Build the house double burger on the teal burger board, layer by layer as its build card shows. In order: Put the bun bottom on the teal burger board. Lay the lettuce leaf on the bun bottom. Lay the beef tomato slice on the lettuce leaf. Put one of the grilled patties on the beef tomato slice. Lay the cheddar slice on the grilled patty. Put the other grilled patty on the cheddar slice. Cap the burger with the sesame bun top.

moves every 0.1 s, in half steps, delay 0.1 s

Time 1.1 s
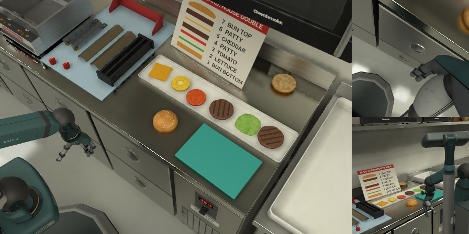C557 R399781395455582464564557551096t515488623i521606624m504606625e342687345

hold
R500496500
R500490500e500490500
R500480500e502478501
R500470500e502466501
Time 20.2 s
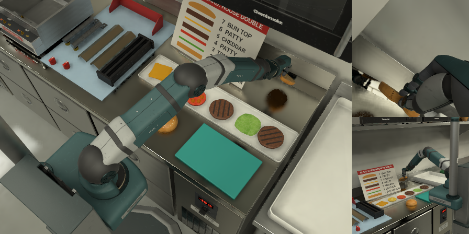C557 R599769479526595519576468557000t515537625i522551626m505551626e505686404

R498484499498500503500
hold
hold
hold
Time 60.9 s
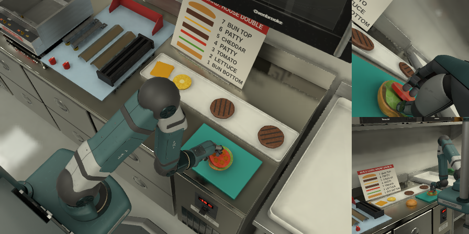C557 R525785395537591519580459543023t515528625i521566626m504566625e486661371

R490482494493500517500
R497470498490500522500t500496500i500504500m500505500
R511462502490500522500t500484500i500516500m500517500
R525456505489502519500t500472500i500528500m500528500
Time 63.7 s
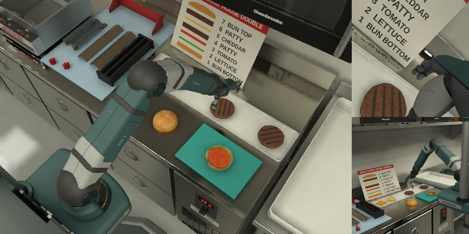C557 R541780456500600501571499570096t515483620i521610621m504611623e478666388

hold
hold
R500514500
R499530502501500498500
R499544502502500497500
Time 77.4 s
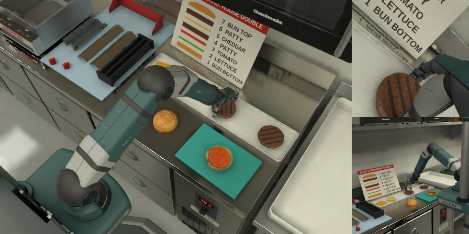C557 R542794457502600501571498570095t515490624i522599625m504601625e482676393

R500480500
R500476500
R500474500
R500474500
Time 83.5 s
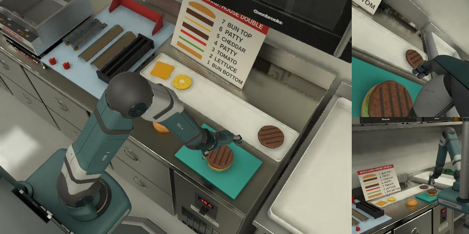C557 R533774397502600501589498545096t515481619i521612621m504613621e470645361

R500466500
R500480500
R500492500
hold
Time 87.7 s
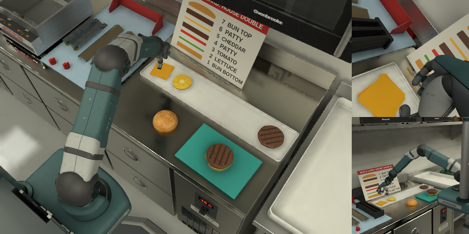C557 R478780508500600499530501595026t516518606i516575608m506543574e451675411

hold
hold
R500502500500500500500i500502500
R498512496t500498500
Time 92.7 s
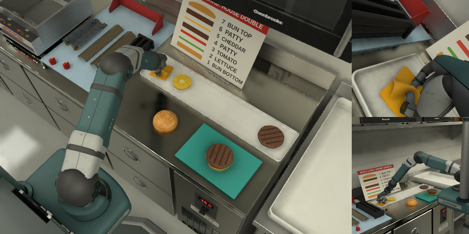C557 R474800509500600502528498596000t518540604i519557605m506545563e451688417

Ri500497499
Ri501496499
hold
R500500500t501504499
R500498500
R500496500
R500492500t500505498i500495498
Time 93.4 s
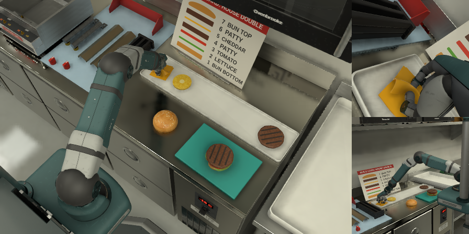C557 R474800509500600502528498596000t518541605i519557606m506545563e451688417

R500482500
R500470500
R500454500
R502440501
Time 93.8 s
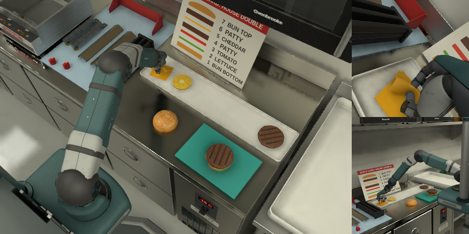C557 R474795509500600502528498596000t518541605i519557606m506545563e451685416

R501436498503500499500
R501434498
R500448500
R500466500
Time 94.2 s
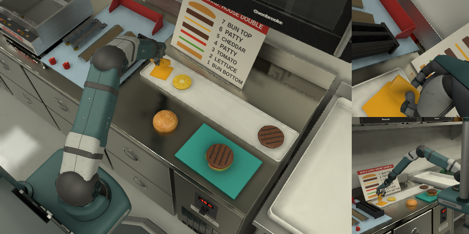C557 R475781509501600503528496596000t518541605i519557606m506545563e450676412

R500484500
hold
hold
hold
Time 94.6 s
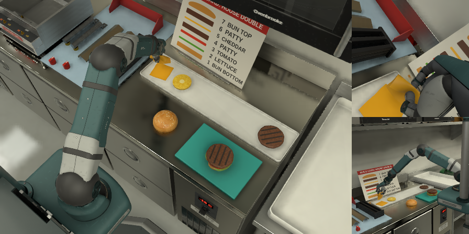C557 R475778509501600503528497596000t518541605i519557606m506545563e450674411

hold
hold
hold
hold
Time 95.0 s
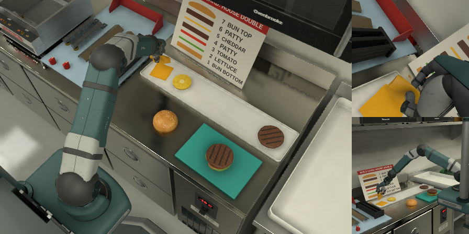C557 R475778509501600503528497596000t518541605i519557606m506545563e450674411

hold
hold
hold
hold
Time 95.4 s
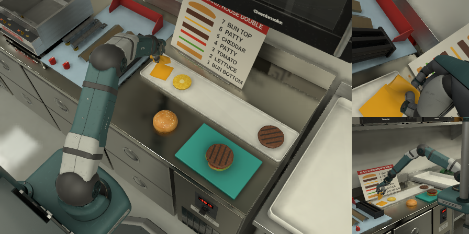C557 R475778509501600503528497596000t518541605i519557606m506545563e450674411

R508490486500502500500
R517482471500504500500t501509495i501492496
R528478452500506500500t502512493i502489494
R538478434500510500500
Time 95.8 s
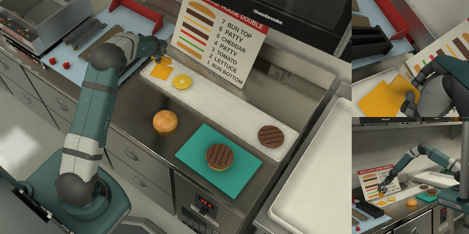C557 R477775505501600503530497595000t518541605i519557606m506545563e450671409

R546486420500512500500
R552492410500514500500i502489494
R556496408500516500500
R556498408500516500500
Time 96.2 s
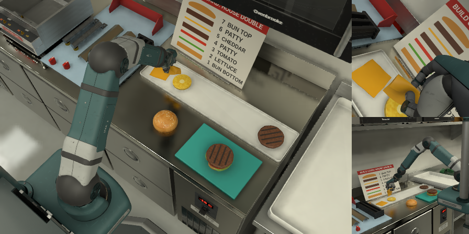C557 R487773487501600504540496592000t518541605i519557606m506545563e453661400

R556500408498516499500
R557498406498516499500
R557498406498518499500
R557498406500520500500
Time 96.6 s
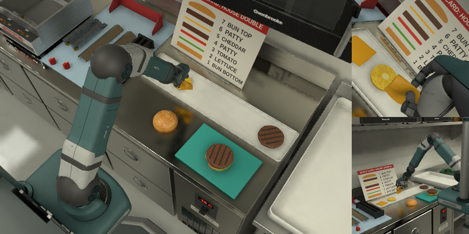C557 R499772467503600504551495586000t518541605i519556606m506545563e458654391

R557498406500520500500
R558498404497520501500
R558498404497522501500
R558498404500522500500
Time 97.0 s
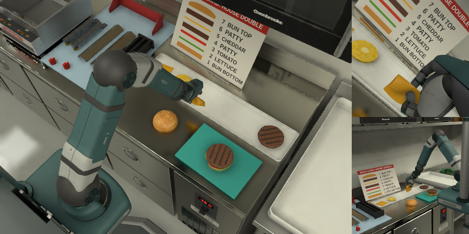C557 R510772450503600504562495578000t517542605i519556606m506545563e462649382

R558498404500522500500
R558498404498522499500
R558498404498522499500
R559496402498524499500
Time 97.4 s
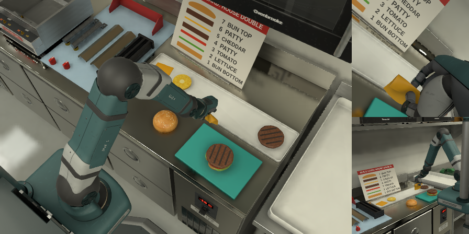C557 R523771427503600503576495565000t517542605i519556606m506545563e465647373

R559496402500524500500
R556500408500524500500i502489494
R549504420499520497500
R537512436499514497500
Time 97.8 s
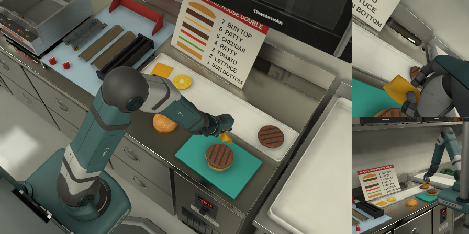C557 R534771410504600503585495552000t517542605i519556606m506545563e469645365

R523528460500510496500
R509540480502504492500
R494542487502502492500
R480538486503500495500
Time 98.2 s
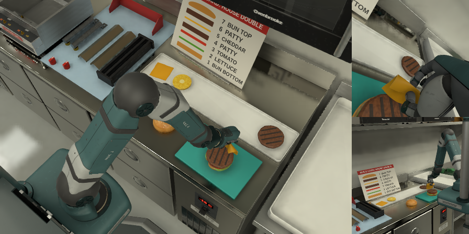C557 R539778401508600504589491546000t517542605i520556606m506545563e475649364

R472534484502500497500
R468530484
R471526486
R478520490499500502500
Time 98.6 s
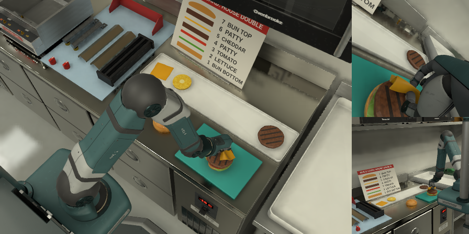C557 R533785398510599505588488545000t517542605i520556606m506545563e479652366

R490512494498500503500t501504498i499496497m500500502
Rt500488502i498510501m500500506
R500500500t498478502i497519501m500497509
Rt498478502i497520501m500499506
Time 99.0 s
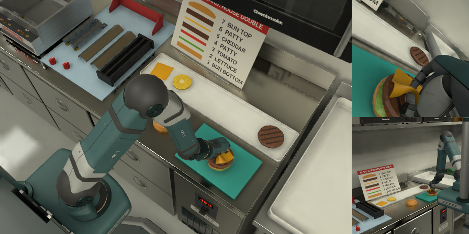C557 R531787397509600504589490545002t517536606i518561607m506544567e480653366

Rt499486501i498512500m500500506
Rt500493500i499504500
hold
Rt501497499
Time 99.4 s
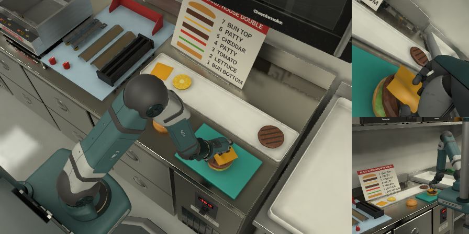C557 R531787397509600504589490545027t516518607i516577607m506544574e480653366

hold
hold
R500486500
R500470500499500502500
R500458500498500503500t500500499
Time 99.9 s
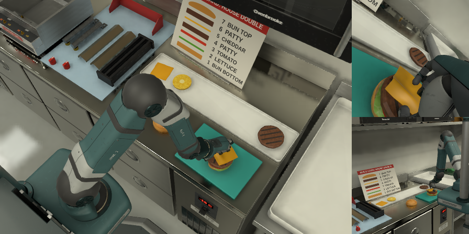C557 R531785397509600504589490545029t516517607i516577607m506544574e479652366

R503452502498500503500t500501500
R505444503498500503500
R507440504498500503500
R507448504498500503500
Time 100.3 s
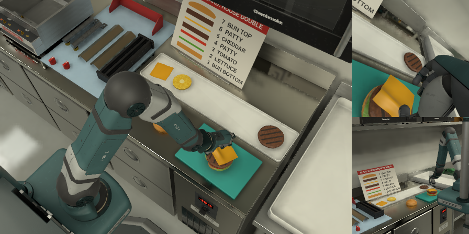C557 R532773397506600503589493546028t516518607i516577607m506544574e471645362

R505464503
R503484502
R502496501
hold
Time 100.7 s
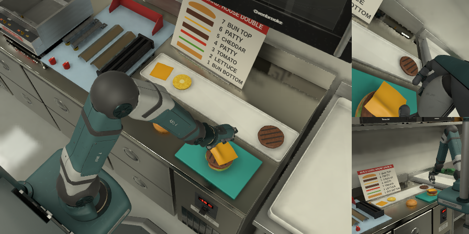C557 R533767398505600502589495546028t516518607i516577607m506544574e465641359

hold
R500512500499500502500t500505500i501490500
R500528500
R501546498499500502500i501495500
R501556498499500502500i500497500
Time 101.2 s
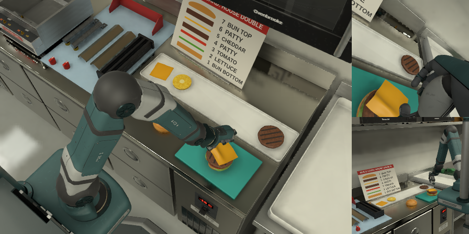C557 R533770398504600502589496546021t516521607i517569608m506544574e467643360

R503558499499500502500
R504552498499502502500t500498500i500499500
R501542498t500501499i500497499m500500499
R498532499t501504500i500499500m500499500
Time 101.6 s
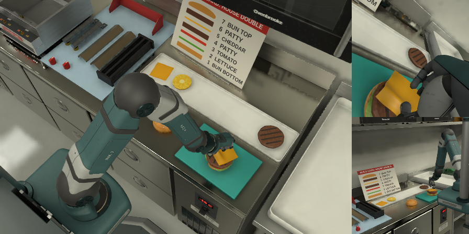C557 R533782397502600501589498545018t516522607i517567608m506544574e476650364

R498526499500500500500m500499500
R500520500t501500500m500500501
R500512500t500502499i501496499m500501499
R500504500t500500499i500499500m500501500
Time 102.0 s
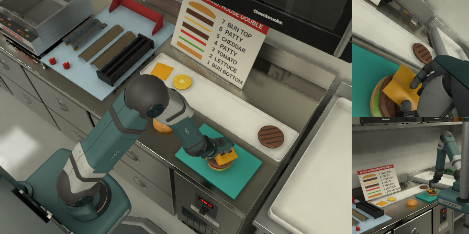C557 R533788397502600501589498545014t517525606i517566608m506543574e480654366

Rt500503500i500497499m500500499
Rt500505499i500496498m500500497
Rt501506499i501495498
Ri501496499m500500497
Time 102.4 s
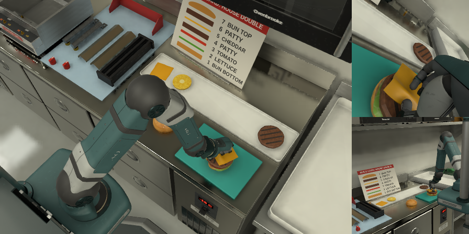C557 R533788397502600501589498545011t517527605i518563607m506543573e481654366

Rt501504500i501497500m500500497
Rt500503500i500497500m500500497
Rt500503500i500497500m500500497
Rt500504500i500497500m500500497
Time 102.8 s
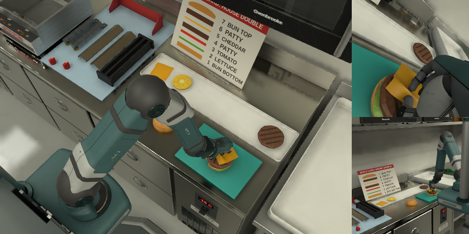C557 R533788397502600501589498545004t518532605i519559606m506544569e481654366

Ri500497500m500500497
R501498498t500504499i500497499m500500497
R500494500i500496499m500501498
R497494498t500503499m500501498
